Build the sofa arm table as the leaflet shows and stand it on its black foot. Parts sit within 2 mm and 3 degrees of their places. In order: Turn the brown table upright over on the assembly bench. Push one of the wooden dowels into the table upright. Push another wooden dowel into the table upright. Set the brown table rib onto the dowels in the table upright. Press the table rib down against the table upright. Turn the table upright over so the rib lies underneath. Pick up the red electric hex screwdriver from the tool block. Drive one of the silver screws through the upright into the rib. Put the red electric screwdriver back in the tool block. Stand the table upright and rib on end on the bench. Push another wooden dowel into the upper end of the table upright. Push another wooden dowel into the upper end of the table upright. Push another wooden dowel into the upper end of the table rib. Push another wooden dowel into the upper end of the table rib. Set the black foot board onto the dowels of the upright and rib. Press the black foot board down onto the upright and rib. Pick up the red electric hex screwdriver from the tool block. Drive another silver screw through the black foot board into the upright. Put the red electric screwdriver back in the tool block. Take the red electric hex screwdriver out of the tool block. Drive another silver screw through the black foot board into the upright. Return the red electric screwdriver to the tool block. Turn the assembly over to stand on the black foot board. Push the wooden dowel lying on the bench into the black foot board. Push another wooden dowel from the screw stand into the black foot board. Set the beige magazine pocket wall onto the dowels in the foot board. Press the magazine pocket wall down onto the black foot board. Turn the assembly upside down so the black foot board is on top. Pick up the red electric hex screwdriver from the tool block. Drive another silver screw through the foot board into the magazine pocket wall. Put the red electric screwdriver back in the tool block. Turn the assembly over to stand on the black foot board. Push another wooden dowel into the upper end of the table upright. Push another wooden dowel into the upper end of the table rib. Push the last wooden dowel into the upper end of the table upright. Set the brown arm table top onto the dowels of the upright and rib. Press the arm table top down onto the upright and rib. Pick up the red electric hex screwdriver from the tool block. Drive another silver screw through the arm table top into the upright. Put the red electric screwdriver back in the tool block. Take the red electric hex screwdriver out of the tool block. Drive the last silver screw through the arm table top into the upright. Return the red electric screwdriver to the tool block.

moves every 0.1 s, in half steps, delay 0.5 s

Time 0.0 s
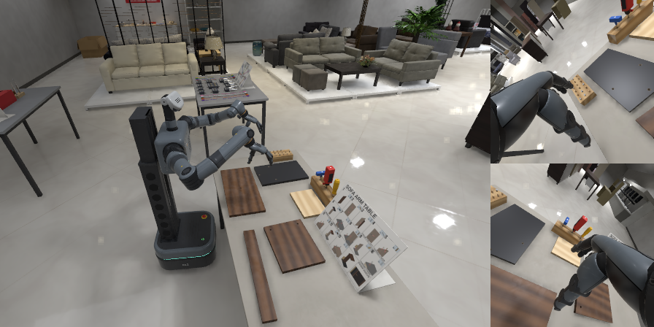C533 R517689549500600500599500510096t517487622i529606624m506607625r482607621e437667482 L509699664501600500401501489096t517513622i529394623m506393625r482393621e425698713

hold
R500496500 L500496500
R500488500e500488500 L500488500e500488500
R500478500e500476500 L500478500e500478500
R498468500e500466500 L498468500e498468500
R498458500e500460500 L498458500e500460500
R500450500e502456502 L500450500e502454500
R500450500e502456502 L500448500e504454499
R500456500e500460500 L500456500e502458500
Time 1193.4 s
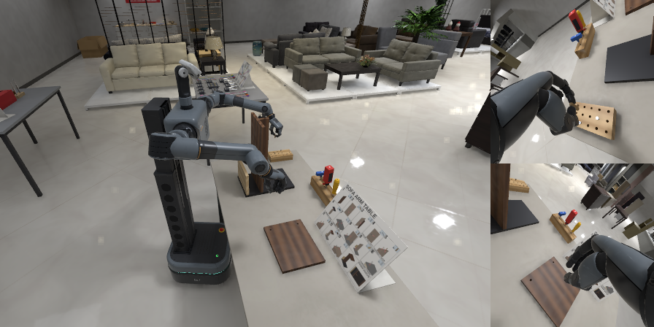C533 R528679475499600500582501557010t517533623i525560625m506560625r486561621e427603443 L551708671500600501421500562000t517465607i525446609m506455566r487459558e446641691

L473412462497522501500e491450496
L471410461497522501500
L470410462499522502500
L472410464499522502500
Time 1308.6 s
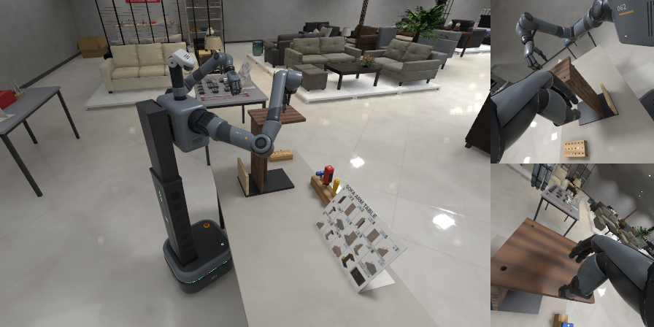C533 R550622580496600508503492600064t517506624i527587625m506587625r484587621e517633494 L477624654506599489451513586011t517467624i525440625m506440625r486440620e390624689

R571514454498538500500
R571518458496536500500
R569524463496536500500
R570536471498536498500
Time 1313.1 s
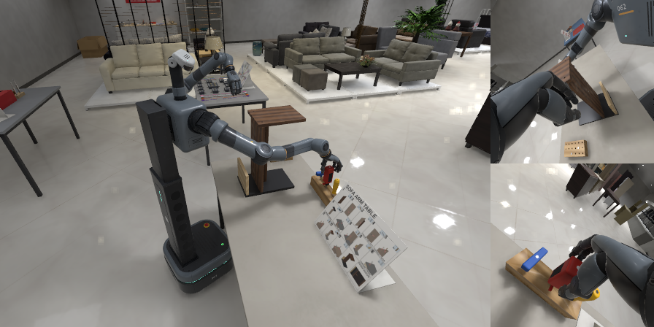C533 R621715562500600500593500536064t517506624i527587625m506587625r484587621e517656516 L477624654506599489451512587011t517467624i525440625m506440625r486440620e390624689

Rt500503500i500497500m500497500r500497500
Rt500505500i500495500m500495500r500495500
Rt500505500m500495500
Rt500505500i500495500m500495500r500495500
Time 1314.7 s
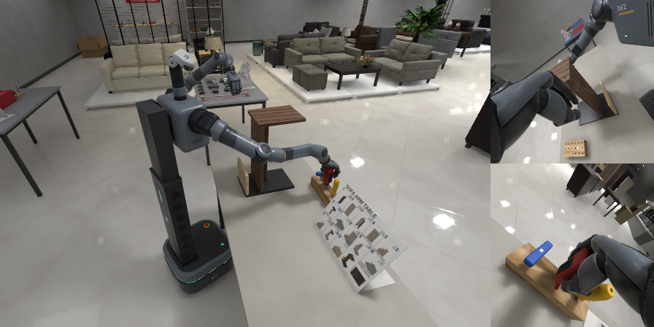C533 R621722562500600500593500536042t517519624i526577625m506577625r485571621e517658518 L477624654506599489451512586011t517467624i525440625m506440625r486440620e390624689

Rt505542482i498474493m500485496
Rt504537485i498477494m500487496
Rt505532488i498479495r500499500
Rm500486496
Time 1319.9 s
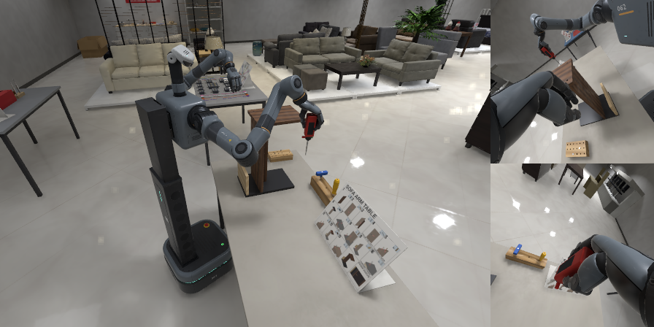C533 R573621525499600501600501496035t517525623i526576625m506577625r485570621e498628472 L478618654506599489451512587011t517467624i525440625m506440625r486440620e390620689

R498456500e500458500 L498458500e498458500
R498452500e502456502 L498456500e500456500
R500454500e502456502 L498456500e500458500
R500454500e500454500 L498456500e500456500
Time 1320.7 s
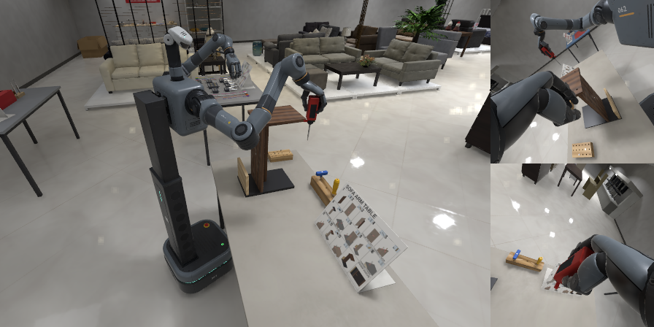C533 R573599525499600501600501496035t518525623i526576625m506577625r485570621e499606472 L478595654506599489451512587011t517467624i525440625m506440625r486440620e391597689

R498460500e500460500 L500464500e498460500
R498472500e498468498 L500474500e496468500
R498486500e498482500 L498488500e496482500
hold
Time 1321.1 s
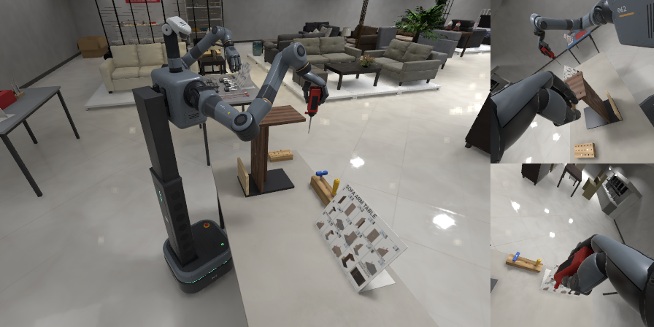C533 R573591525499600501600501496035t518525623i526576625m506577625r485570621e499598472 L477587654506599489451512587011t517467624i525440625m506440625r486440620e391590689

hold
hold
hold
hold
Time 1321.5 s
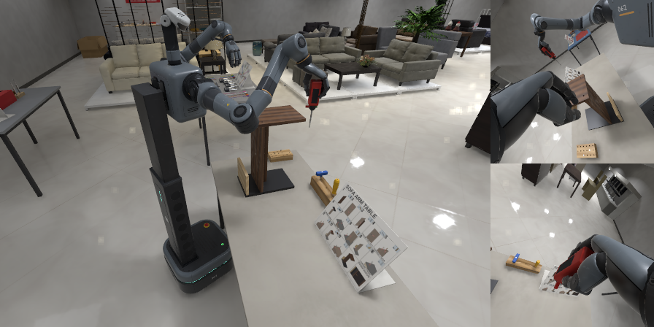C533 R573584525499600501600501496035t518525623i526576625m506577625r485570621e498590472 L478580654506599489451512586011t517467624i525440625m506440625r486440620e390581689

Rt506544479 B500500502
L498498500 B499500508
B497500516
R498496502 B496500525
R496494504 L494498502 B495500533
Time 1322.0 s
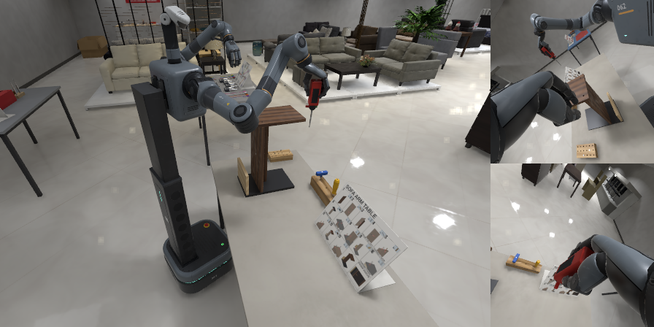C533 R573584525499600501600502496035t518525623i526576625m506577625r485570621e498590472 L478580654506599489451512586011t517467624i525440625m506440625r486440620e390581689

B494500541
B493500548
L496500502 B493500553
R498496502 B492499558
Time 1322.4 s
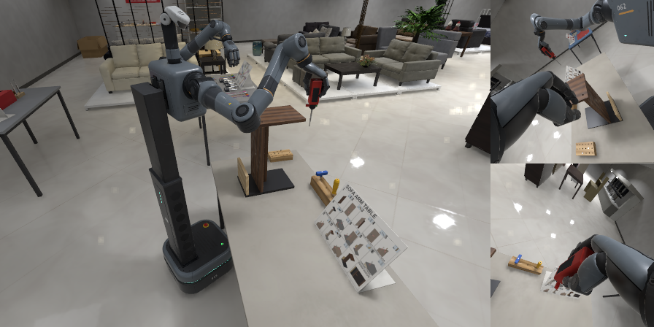C533 R574584531498600502600502500035t517525623i526576625m506577625r485570621e501590475 L473580656506599490448512584011t517467624i525440625m506440625r486440620e384581688

B490499564
B489499570
L494498499 B489499573
B489499576
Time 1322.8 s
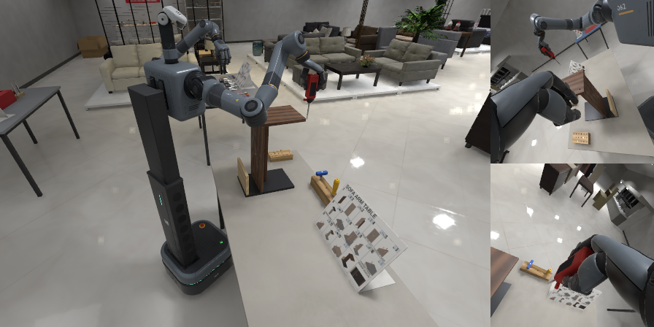C533 R573584554498600501599501514035t517525623i526576625m506577625r485570621e510589488 L456580663508599490437512576011t517467624i525440625m506440625r486440620e364581682

R496496501 B488499580
B488499581
B488499582
B488499582
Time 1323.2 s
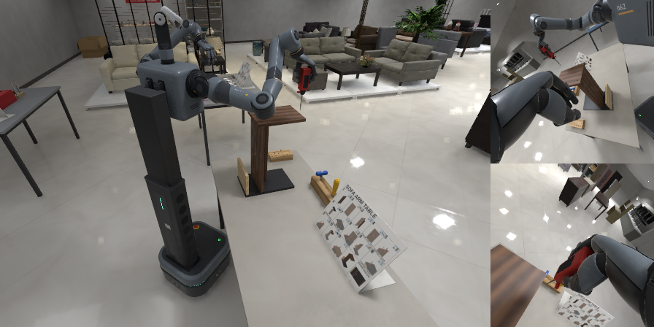C533 R568584586498600501594502534035t517525623i526576625m506577625r485570621e519589508 L431580669510599492422512562011t517467624i525440625m506440625r486440620e336581668

B488499582
B488499580
B488499578
B489499575
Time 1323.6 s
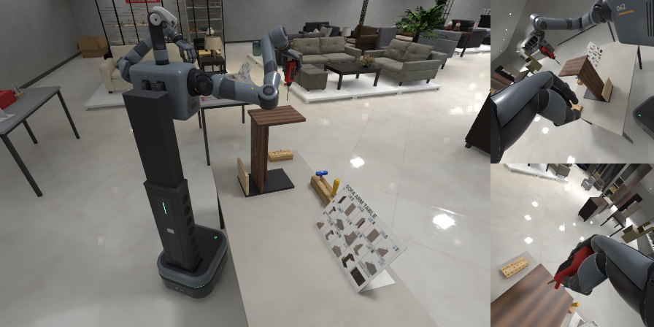C533 R555584617498600500584502554035t517525623i526576625m506577625r485570621e524589527 L403580669511599494411512543011t517467624i525440625m506440625r486440620e315581651

B490499571
R502498499 B490499567
B491499562
B492499556
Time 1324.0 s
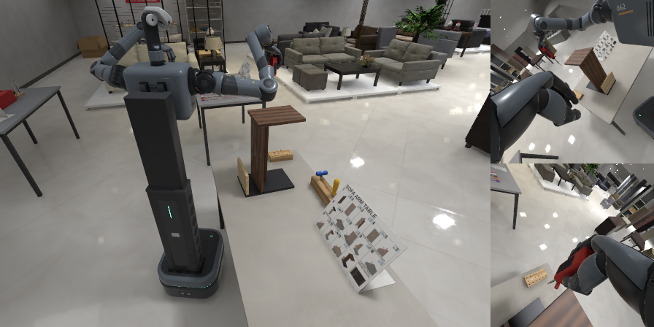C533 R532584649498600500568501573035t517525623i526576625m506577625r485570621e525589554 L372580661512599497403512520011t517467624i525440625m506440625r486440620e291581622

B492499549
R503498498 L502500499 B493499543
B495499536
B496499529
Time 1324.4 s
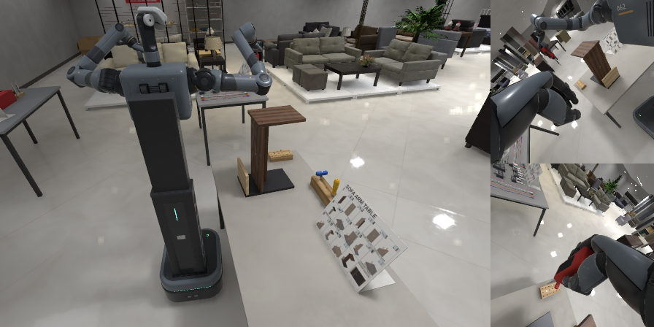C533 R507584671498600499551501586035t517525623i526576625m506577625r485570621e520589578 L348580649513599500401513499011t517467624i525440625m506440625r486440620e277581592

R502498499 B497499521
L501500502 B498499513
R502498499 L503500501 B500499506
B505499502
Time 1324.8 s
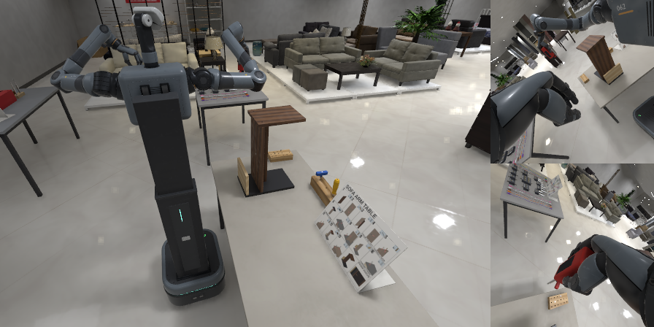C533 R485584684498600499537501593035t517525623i526576625m506577625r485570621e511589596 L332580636512599502402513483011t517467624i525440625m506440625r486440620e270581566

R502498499 B514499500
B525499501
B535500505
B544500508
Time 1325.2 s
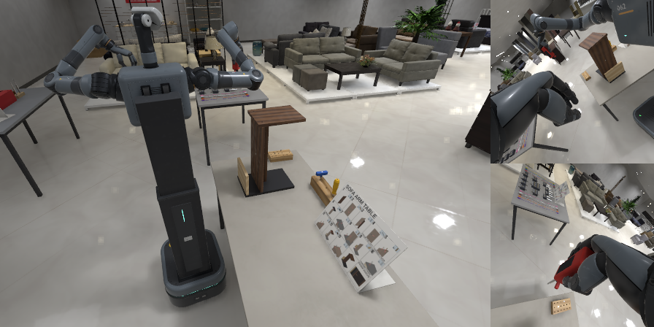C533 R479584686498600499533501594035t517525623i526576625m506577625r485570621e509590600 L328580633512599503403513478011t517467624i525440625m506440625r486440620e269581559

B551500506
B557500504
B561501505
L501498497 B563501505
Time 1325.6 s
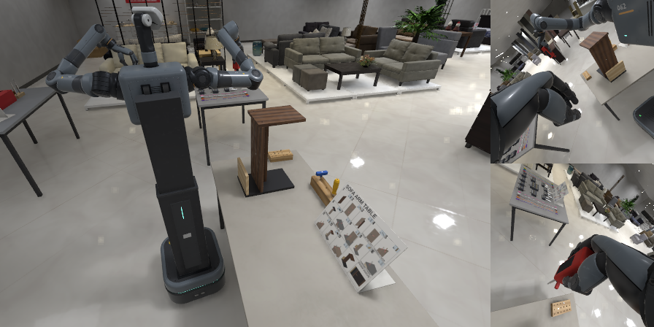C533 R478583693498600500534501594035t517525623i526576625m506577625r485570621e506590608 L327579641512599503403512479011t517467624i525440625m506440625r486440620e266581570

B562501504
B560501502
B556501502
B550501501
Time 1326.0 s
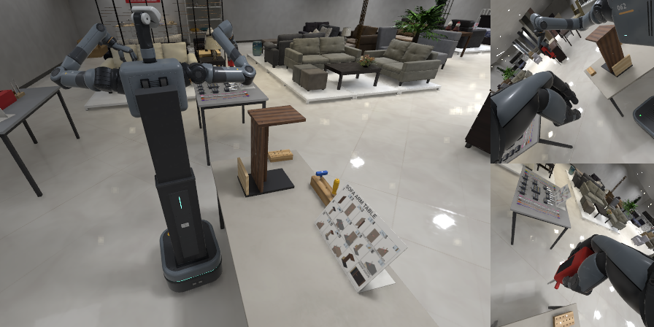C533 R469584715498600499533501594035t517525623i526576625m506577625r485570621e500590625 L318580662512599503403512479011t517467624i525440625m506440625r486440620e260581586

B543501501
B534501500
B524501499
B513501498
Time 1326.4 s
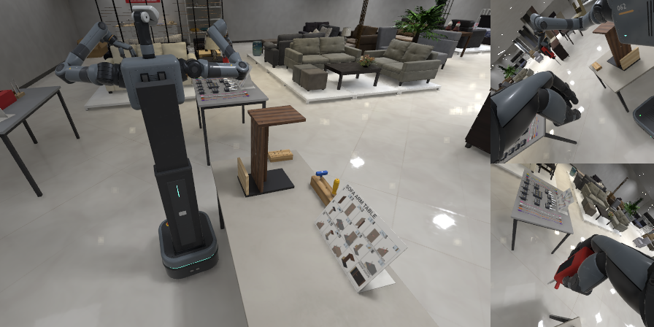C533 R458584742498600499532502595035t517525623i526576625m506577625r485570621e489590651 L307580687512599503403512478011t517467624i525440625m506440625r486440620e250581610

hold
hold
hold
hold
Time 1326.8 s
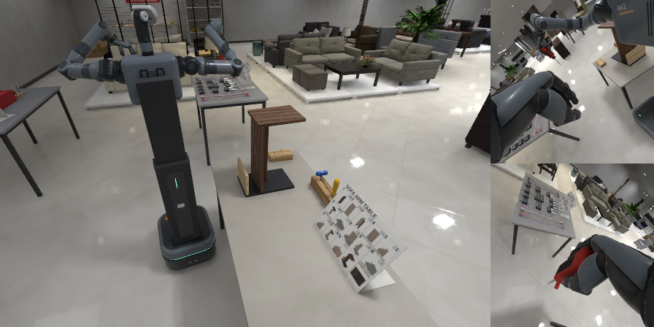C533 R450584759498600499532502595035t517525623i526576625m506577625r485570621e482590670 L300581704512599502403512477011t517467624i525440625m506440625r486440620e242581627

hold
hold
B500500500 E493501
E471505
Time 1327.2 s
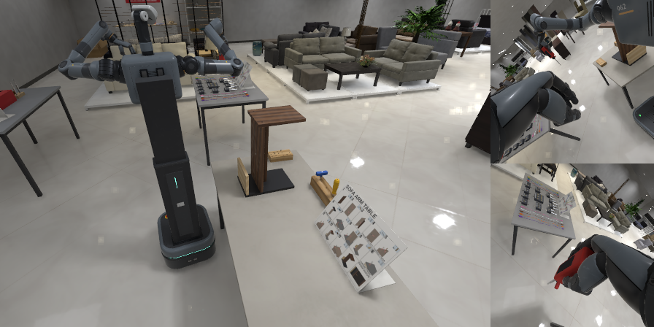C533 R451584759498600499532501595035t517525623i526576625m506577625r485570621e481590673 L300580704512599503403512478011t517467624i525440625m506440625r486440620e241581631

E439512
E407518
E386522
E381523
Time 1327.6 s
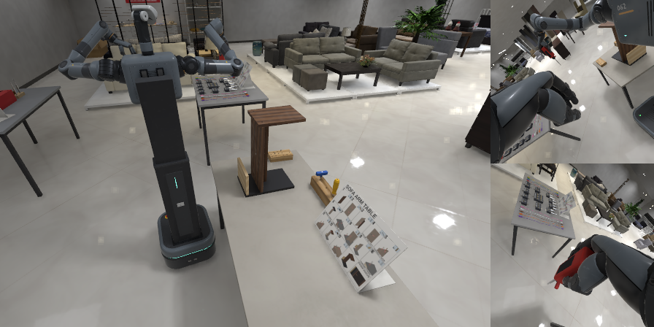C533 R451584760498600499532501595035t517525623i526576625m506577625r485570621e481590673 L300580705512599503403512478011t517467624i525440625m506440625r486440620e241581631

E393520
E423515
hold
hold
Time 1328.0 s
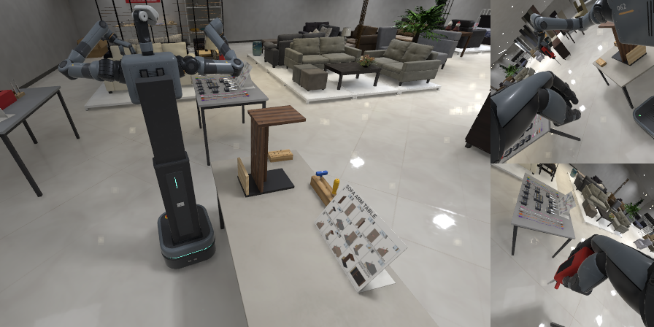C533 R451584759498600499532501595035t517525623i526576625m506577625r485570621e481590673 L300580704512599503403512478011t517467624i525440625m506440625r486440620e241581631

hold
hold
hold
hold
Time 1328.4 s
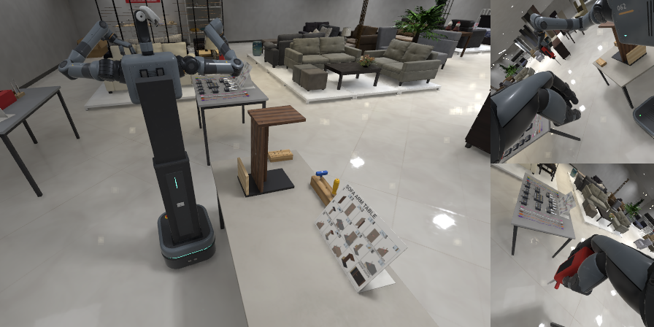C533 R451584759498600499532501595035t517525623i526576625m506577625r485570621e481590673 L300580705512599503403512478011t517467624i525440625m506440625r486440620e241581631

hold
R529522478500512500500
R558548459500522500500e510548447
R569558451500526500500e514540431
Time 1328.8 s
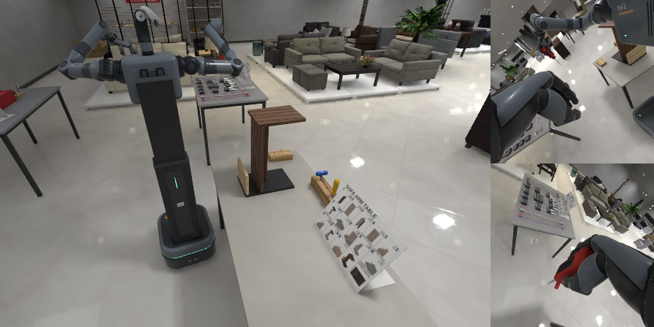C533 R451584759498600499532501595035t517525623i526576625m506577625r485570621e481590673 L300580704512599503403512478011t517467624i525440625m506440625r486440620e241581631

R570556450499528497500e510542431
R569556451499528497500e502544438
R565558454498526499500e497544438
R562558455498526499500e494540439
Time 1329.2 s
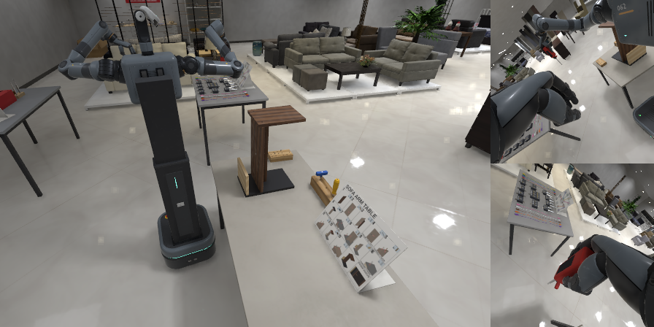C533 R456589755498600499540501592035t517525623i526576625m506577625r485570621e482595668 L300580705512599503403513478011t517467624i525440625m506440625r486440620e241581631

R565558454499528497500e493536438
R565556454499526497500e490530439
R566556452499526497500e486526442
R566556452500526500500e485524444
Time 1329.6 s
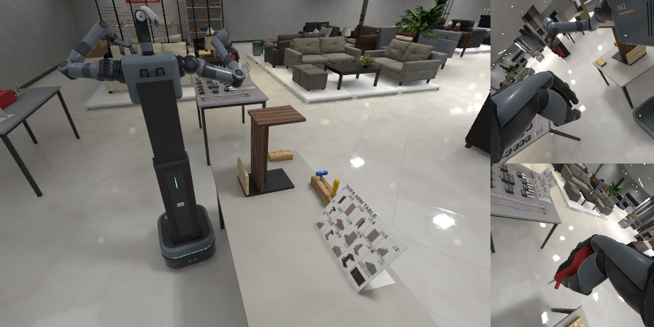C533 R470600746498600500556501583035t517525623i526576625m506577625r485570621e483602656 L301580704512599503403512478011t517467624i525440625m506440625r486440620e241581631

R566558452500528500500e485522446
R565556454499526497500
R562556455499526497500
R565558454498528499500
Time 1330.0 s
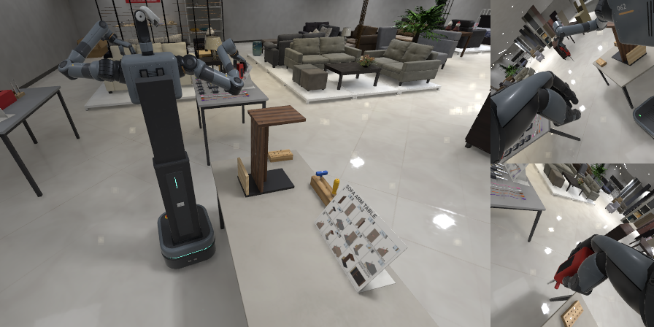C533 R485614737499600500571501570035t517525623i526576625m506577625r485570621e481611643 L300580704512599503403512478011t517467624i525440625m506440625r486440620e241581631

R566556452498526499500
R566556452501526498500t507543480m500481493
R563556453501526498500e477522480
R563556453499526497500
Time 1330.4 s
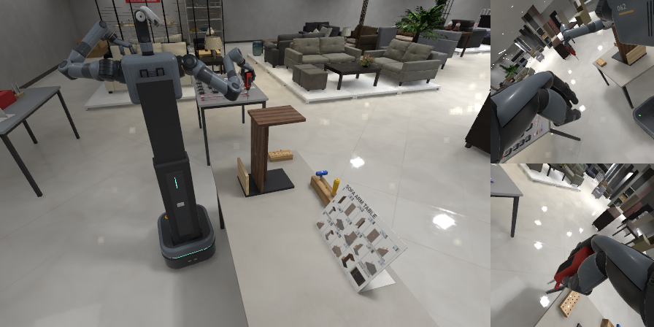C533 R501628726500600500585500552035t517525623i526576625m506577625r485570621e476617629 L300580704512599503403512478011t517467624i525440625m506440625r486440620e241581631

R562556455499526497500
R565558454501526498500
R565556454501526498500
R565554454501528498500
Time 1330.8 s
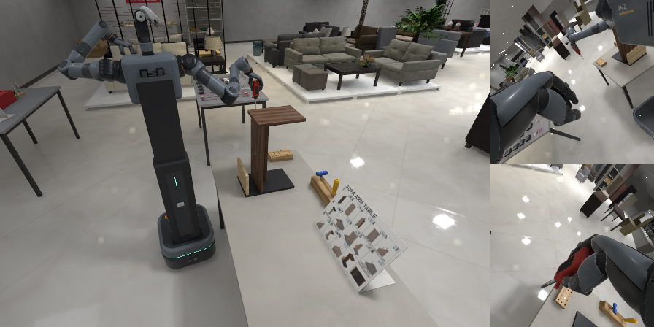C533 R515640717500600500593500536035t517525623i526576625m506577625r485570621e473619623 L300580704512599503403512478011t517467624i525440625m506440625r486440620e241581631

R562556455500528500500e497506505
R562556455500526500500e501502507
R562556455499524497500
R559560458499522497500
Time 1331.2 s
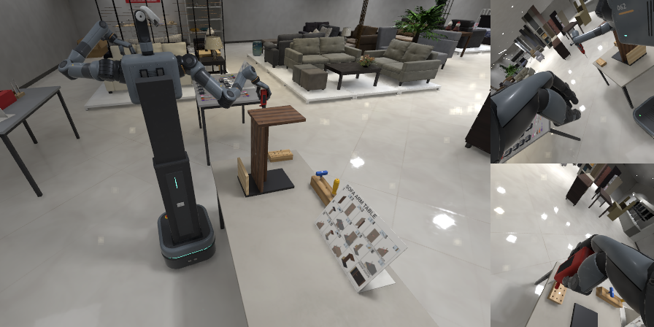C533 R531654706501600500599499514035t517525623i526576625m506577625r485570621e468624620 L300580704512599503403512478011t517467624i525440625m506440625r486440620e241581631

R553564464501520498500
R541560471501514498500
R528554480501508498500
R521552486499506497500
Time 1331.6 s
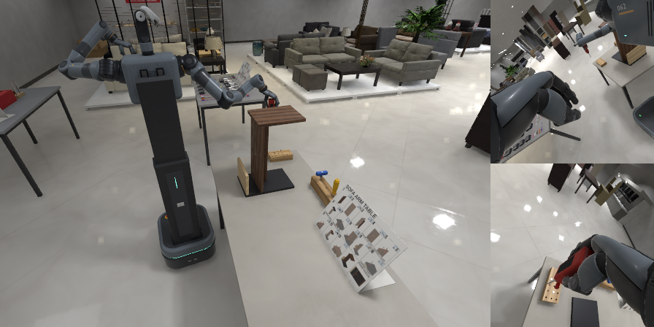C533 R546668696501600500600499494035t517525623i526576625m506577625r485570621e468625622 L300580704512599503403512478011t517467624i525440625m506440625r486440620e241581631

R517554488
R514554489
R512554490
R512556490
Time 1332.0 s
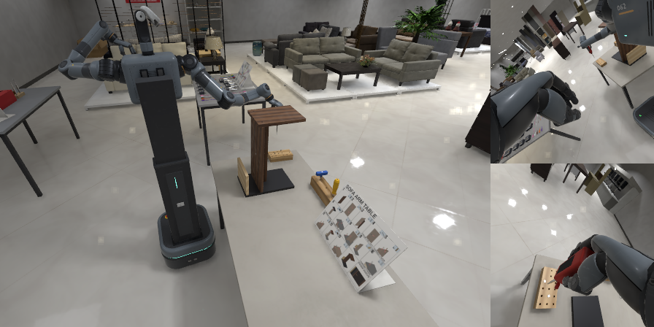C533 R555682689501600500599499483035t517525623i526576625m506577625r485570621e467627627 L300580704512599503403512478011t517467624i525440625m506440625r486440620e241581631

R511552492
R506530496
hold
hold
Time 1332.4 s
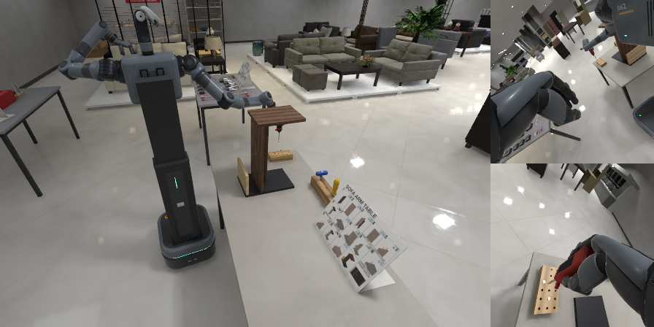C533 R559693687501600499598499482035t517525623i526576625m506577625r485570621e467629631 L300580704512599503403512478011t517467624i525440625m506440625r486440620e241581631

hold
R499496497
hold
R500498500
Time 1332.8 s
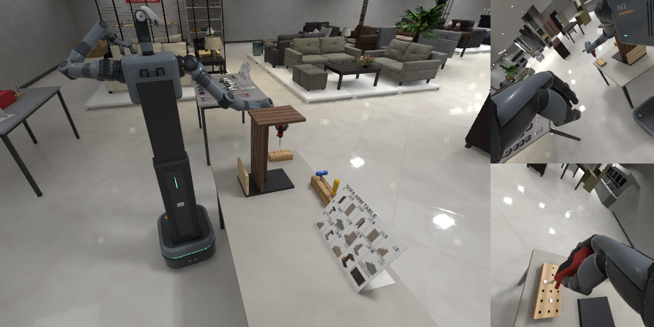C533 R561703685501600500598498482035t517525623i526576625m506577625r485570621e466630636 L300580704512599503403512478011t517467624i525440625m506440625r486440620e241581631

R499498502
hold
hold
hold
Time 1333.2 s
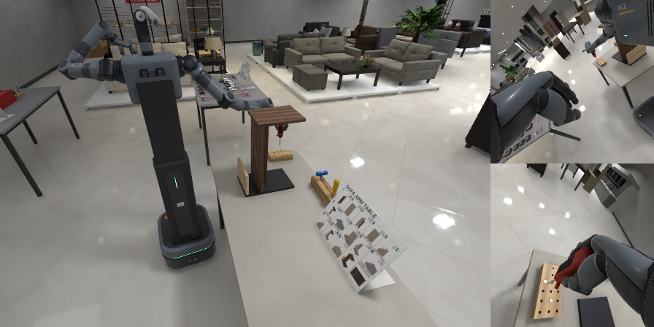C533 R561702685502600500598498482035t517525623i526576625m506577625r485570621e466630636 L300580704512599503403512478011t517467624i525440625m506440625r486440620e241581631

R508506502
R516512504503500499500
R512512504
R504510500
hold
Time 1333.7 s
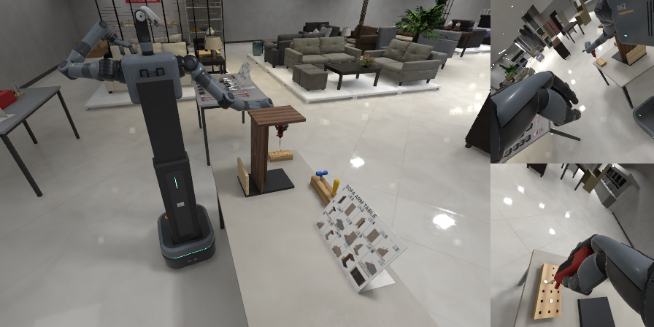C533 R561702685502600500598498482035t517525623i526576625m506577625r485570621e466630636 L300580704512599503403512478011t517467624i525440625m506440625r486440620e241581631

hold
hold
hold
R500504500
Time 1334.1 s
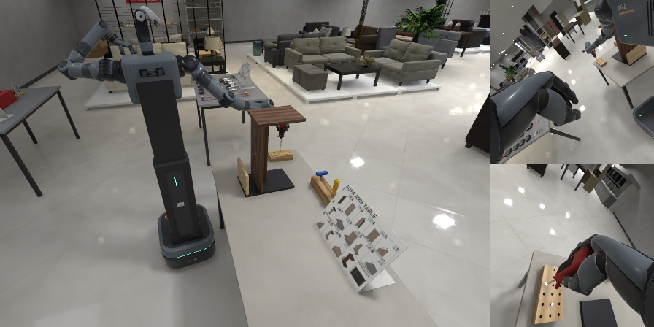C533 R563705686502600501598498482035t517525623i526576625m506577625r485570621e467630640 L300580704512599503403512478011t517467624i525440625m506440625r486440620e241581631

R500508500
R500508500
R500506500
R500506500
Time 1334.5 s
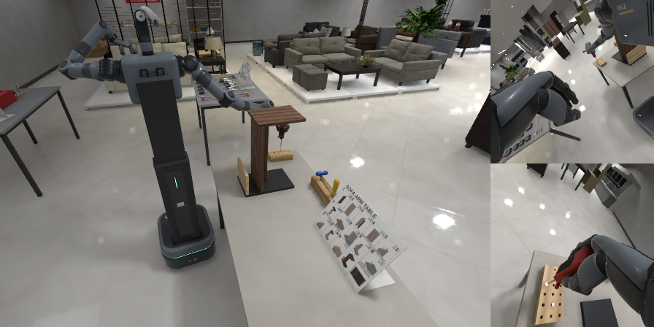C533 R563706686502600501598498482035t517525623i526576625m506577625r485570621e467630640 L300580704512599503403512478011t517467624i525440625m506440625r486440620e241581631

R500504500
hold
hold
R500502500
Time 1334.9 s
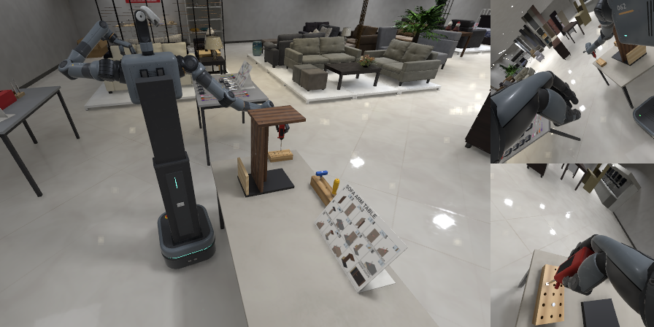C533 R564708686502600501598498482035t517525623i526576625m506577625r485570621e467630642 L300580704512599503403512478011t517467624i525440625m506440625r486440620e241581631

R501504498
hold
hold
hold
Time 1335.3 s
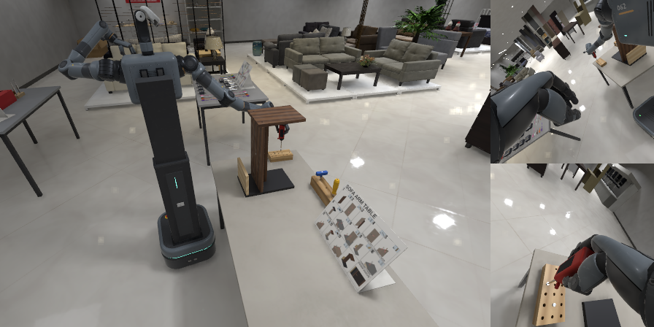C533 R564709686502600501598498482035t517525623i526576625m506577625r485570621e467630643 L300580704512599503403512478011t517467624i525440625m506440625r486440620e241581631

hold
hold
R498500499
hold
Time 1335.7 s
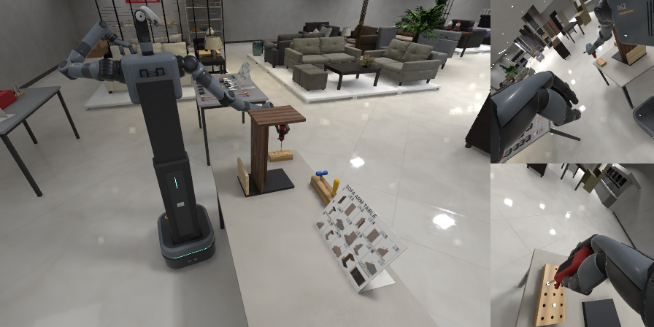C533 R564710686502600501598498482035t517525623i526576625m506577624r485570621e467630644 L300580704512599503403512478011t517467624i525440625m506440625r486440620e241581631

hold
hold
R500504500
R501506498
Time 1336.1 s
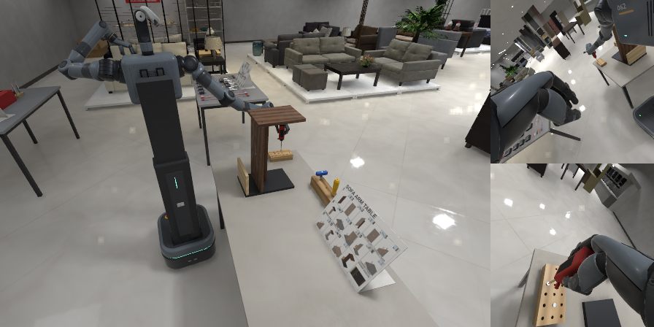C533 R564710686502600501598498482035t517525623i526576625m506577624r485570621e467630644 L300580704512599503403512478011t517467624i525440625m506440625r486440620e241581631

hold
hold
hold
hold
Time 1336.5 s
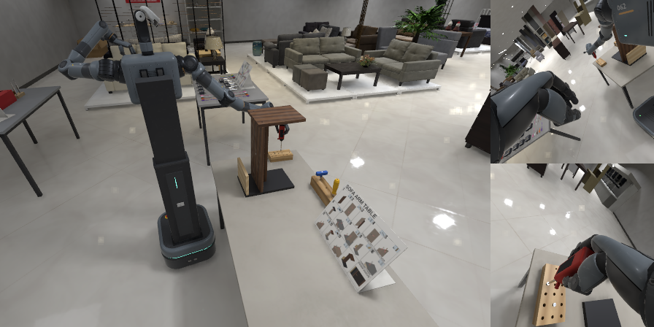C533 R564710686502600501598498482035t517525623i526576625m506577624r485570621e467630644 L300580704512599503403512478011t517467624i525440625m506440625r486440620e241581631

hold
hold
R500498500
R500488500
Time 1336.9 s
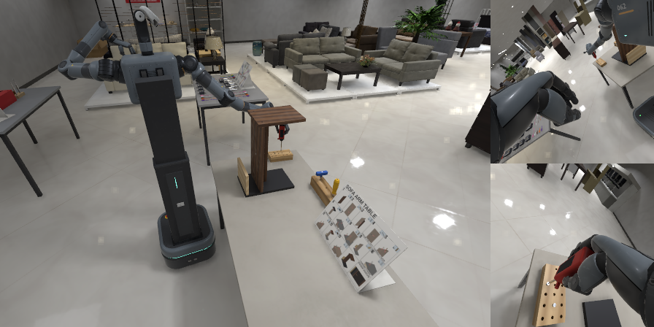C533 R564710686503600501598498482035t517525623i526576625m506577624r485570621e467630644 L300580704512599503403513478011t517467624i525440625m506440625r486440620e241581631

R502478501
R501474498
R499474497
R498476499e507492486
